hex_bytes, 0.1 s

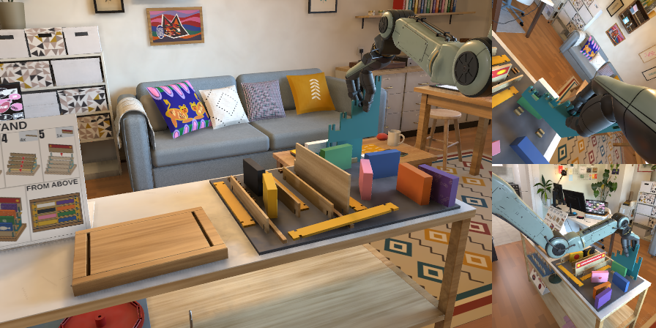R 343 251 1138, 18 98 11, -47 -1 88, 0, tips 21 45 148, 28 65 150, 5 63 148, -16 60 145. Base. Camera 469, -1 35 94, 100 4 0

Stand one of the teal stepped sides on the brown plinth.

7E87FE78D800800800FFF800800800800800800800800800800800800800800800
